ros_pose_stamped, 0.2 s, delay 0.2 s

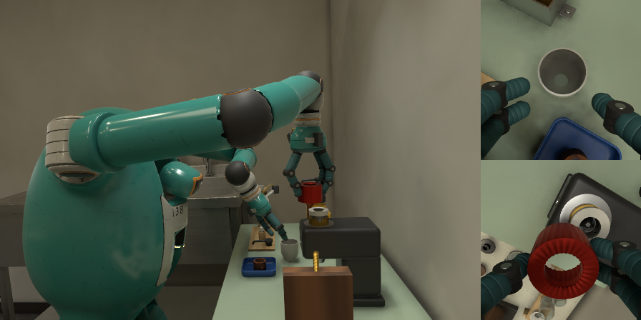R 464 -32 283, -1 1 -100, 85 52 0, 46, tips 0 -32 145, 12 32 147, -12 32 146. L 384 205 98, 46 23 -85, 45 -89 0, 53, tips 0 36 145, 12 -34 146, -12 -35 147. Base. Camera 394 -868 460, -10 99 -12, 99 10 -6
right_pose: {position: {x: 0.4636, y: -0.0321, z: 0.2832}, orientation: {x: -0.490, y: -0.872, z: -0.004, w: 0.007}}
right_gripper: {position: 0.0464}
right_thumb: {thumb_x: 0.0000, thumb_y: -0.0315, thumb_z: 0.1449}
right_index: {index_x: 0.0115, index_y: 0.0318, index_z: 0.1466}
right_middle: {middle_x: -0.0115, middle_y: 0.0322, middle_z: 0.1464}
left_pose: {position: {x: 0.3843, y: 0.2051, z: 0.0979}, orientation: {x: -0.936, y: -0.226, z: -0.263, w: 0.061}}
left_gripper: {position: 0.0530}
left_thumb: {thumb_x: 0.0000, thumb_y: 0.0356, thumb_z: 0.1451}
left_index: {index_x: 0.0115, index_y: -0.0342, index_z: 0.1463}
left_middle: {middle_x: -0.0115, middle_y: -0.0347, middle_z: 0.1466}
base: {forward: 0.0000, left: 0.0000, turn_left: 0.000}

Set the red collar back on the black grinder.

right_pose: {position: {x: 0.4864, y: -0.0035, z: 0.2636}, orientation: {x: -0.453, y: -0.891, z: -0.004, w: 0.005}}
right_gripper: {position: 0.0319}
right_thumb: {thumb_x: 0.0000, thumb_y: 0.0030, thumb_z: 0.1310}
right_index: {index_x: 0.0115, index_y: 0.0028, index_z: 0.1376}
right_middle: {middle_x: -0.0115, middle_y: 0.0032, middle_z: 0.1373}
left_pose: {position: {x: 0.3843, y: 0.2050, z: 0.0981}, orientation: {x: -0.936, y: -0.225, z: -0.263, w: 0.061}}
left_gripper: {position: 0.0535}
left_thumb: {thumb_x: 0.0000, thumb_y: 0.0358, thumb_z: 0.1452}
left_index: {index_x: 0.0115, index_y: -0.0343, index_z: 0.1462}
left_middle: {middle_x: -0.0115, middle_y: -0.0353, middle_z: 0.1470}
base: {forward: -0.0001, left: -0.0001, turn_left: 0.000}
